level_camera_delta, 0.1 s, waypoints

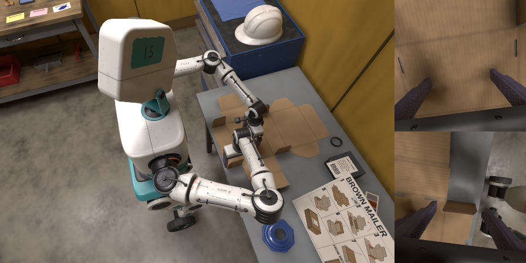R 129 1072 431, 0 100 0, -96 0 -28, 100. L 215 1128 587, 0 100 0, -28 0 96, 128. Base. Camera 1928, -5 87 49, 100 6 0

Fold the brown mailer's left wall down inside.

R500520500500501500500 L500518500500500499501 B500500500
